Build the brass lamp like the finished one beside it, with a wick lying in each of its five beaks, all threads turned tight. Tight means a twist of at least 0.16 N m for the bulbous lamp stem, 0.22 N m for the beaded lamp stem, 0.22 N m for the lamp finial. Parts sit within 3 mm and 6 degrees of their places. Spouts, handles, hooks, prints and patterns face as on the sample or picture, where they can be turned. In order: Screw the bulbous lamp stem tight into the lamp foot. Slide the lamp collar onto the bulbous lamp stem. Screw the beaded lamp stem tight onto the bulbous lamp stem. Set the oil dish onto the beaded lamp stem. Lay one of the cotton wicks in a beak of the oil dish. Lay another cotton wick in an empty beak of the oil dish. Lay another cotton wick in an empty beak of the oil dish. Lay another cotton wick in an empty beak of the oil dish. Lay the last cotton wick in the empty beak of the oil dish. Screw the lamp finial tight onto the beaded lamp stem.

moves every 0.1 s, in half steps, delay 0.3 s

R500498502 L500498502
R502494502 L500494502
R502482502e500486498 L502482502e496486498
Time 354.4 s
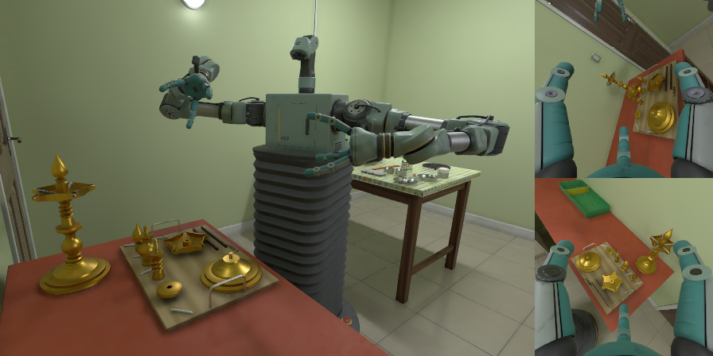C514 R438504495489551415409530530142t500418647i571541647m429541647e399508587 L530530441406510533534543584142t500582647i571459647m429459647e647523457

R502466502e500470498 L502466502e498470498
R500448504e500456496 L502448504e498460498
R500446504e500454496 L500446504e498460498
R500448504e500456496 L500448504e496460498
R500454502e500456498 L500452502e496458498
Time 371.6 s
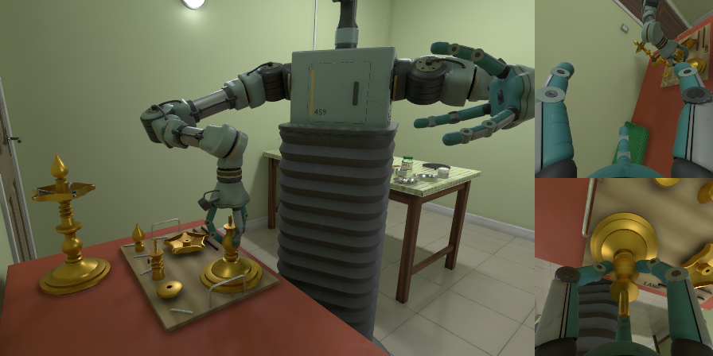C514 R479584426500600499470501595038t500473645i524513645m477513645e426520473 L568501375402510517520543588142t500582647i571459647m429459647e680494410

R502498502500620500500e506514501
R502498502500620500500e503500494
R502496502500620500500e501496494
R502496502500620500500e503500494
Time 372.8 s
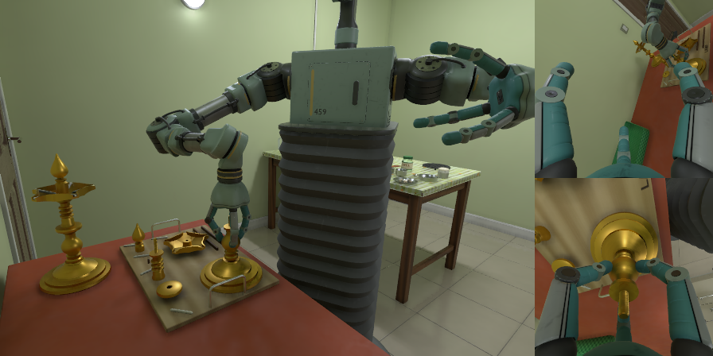C514 R478584426499600500592501460038t500473645i524513645m477513645e428527474 L568501375402510517520543588142t500582647i571459647m429459647e680494410

R502498500498506500500
hold
hold
R500494502500500500500
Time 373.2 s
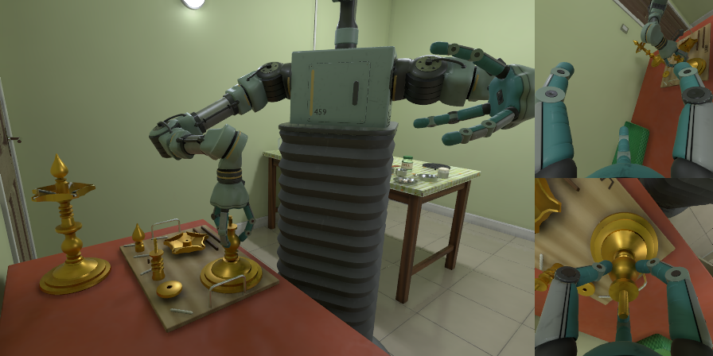C514 R478584426499600501574501433038t500473645i524513645m477512645e429529475 L568501375402510517520543588142t500582647i571459647m429459647e680494410

hold
Rm535481477
hold
R500494502500500500500
hold
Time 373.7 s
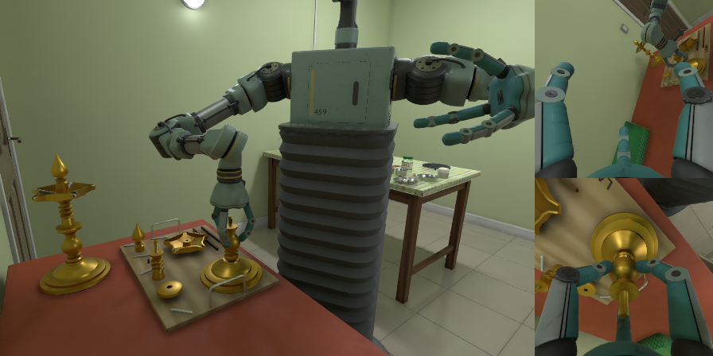C514 R478584426500600501574501432038t500473645i524514645m477513645e429529475 L568501375402510517520543588142t500582647i571459647m429459647e680494410

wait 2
Rt500527487i466482478m533482478
R502500502500492500500t500513495i482491492m518490492
R502502500500482500500t500499500i500500501m500500501
R502502500500458500500t500499500i501501500m499501500
R500502500500434500500t500498500i502501500m498502500e489468485
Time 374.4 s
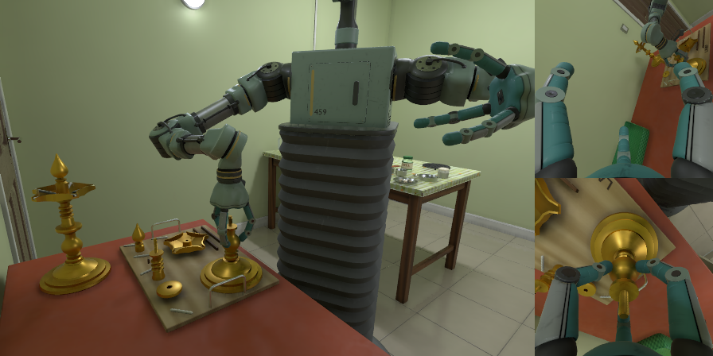C514 R478584426500600501574501433038t500473645i524514645m477513645e429529475 L568501375402510517520543588142t500582647i571459647m429459647e680494410

R500502502500406500500t500498500i503502500m498503500
R500500502500388498500t500496500i505503500m495504500
R500500504500376498500t500495500i506503500
R500498504500372500500t500496500e488454481
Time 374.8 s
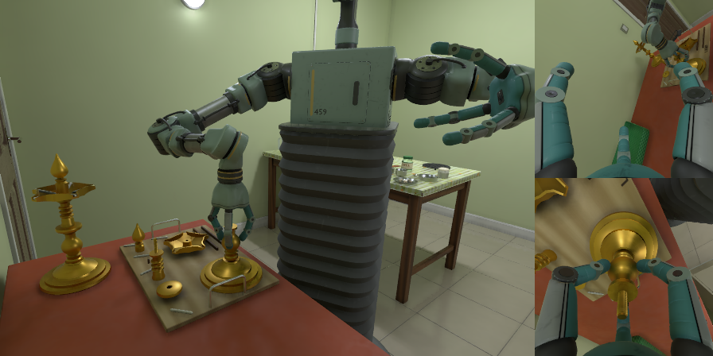C514 R479585425499600500596501473046t500468646i527516646m474515646e427524473 L568501375402510517520543588142t500582647i571459647m429459647e680494410

R500498504500372500500i502501501m498501501
R500498504500372500500m499501501
R500498504500372498500
R500498504500372500500t500500501
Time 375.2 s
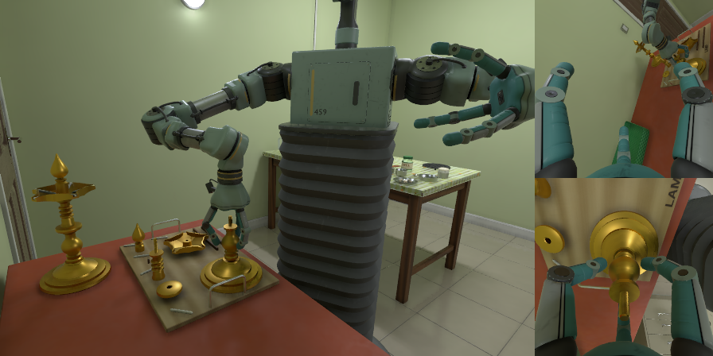C514 R479585426499600500591501542055t500464646i532518646m470517646e425516470 L568501375402510517520543588142t500582647i571459647m429459647e680494410

R498498502500372500500
R500500502500372500500
R500498502500372498500
R500498504500372498500e500456480
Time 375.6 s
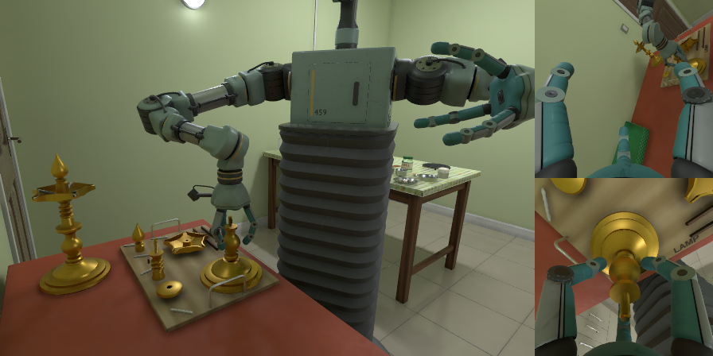C514 R479585426499600500532500595056t500464647i531518647m469518647e424509467 L568501375402510517520543588142t500582647i571459647m429459647e680494410

R500498504498372500500
R500500502498372500500
R500498502500372500500
R498498502500374500500
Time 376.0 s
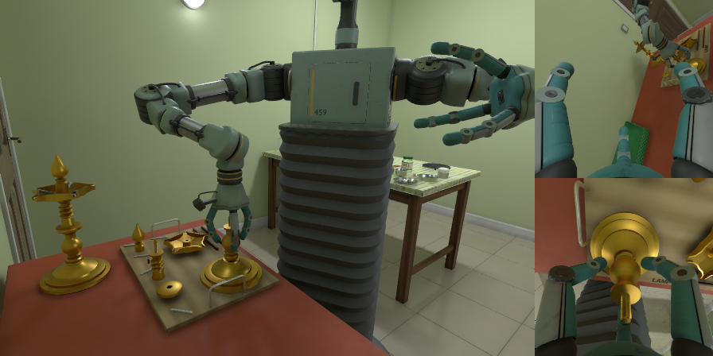C514 R479585426500600499444500583056t500464647i531518647m469518647e424502464 L568501375402510517520543588142t500582647i571459647m429459647e680494410

R498498504500374500500
R500500504500372500500
R500498504500372500500
R500498502500372500500
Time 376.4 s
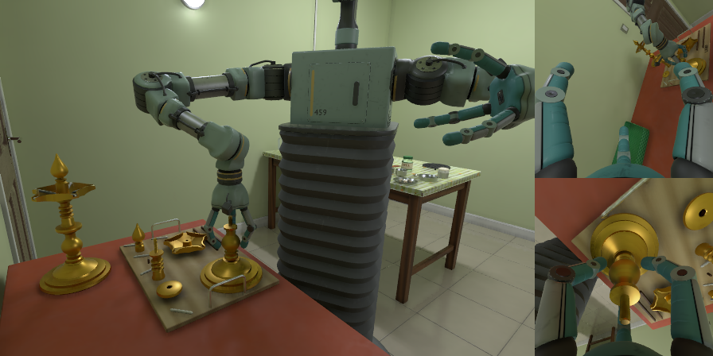C514 R478585426500600500402500518056t500464647i531518647m469518647e425495460 L568501375402510517520543588142t500582647i571459647m429459647e680494410

R500498502500372498500e510472483
R500498502500372498500e507488491
R500498502500372500500e500504500
R498498502500374500500e500506500
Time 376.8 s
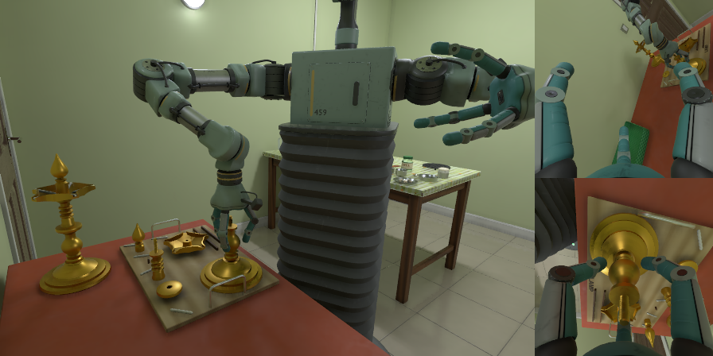C514 R479585426500600500414500449056t500464647i531518647m469518647e428488455 L568501375402510517520543588142t500582647i571459647m429459647e680494410

R498500504500388500500e502500496
R498500504500408500500e502498496
R500498502498442500500
R500498502
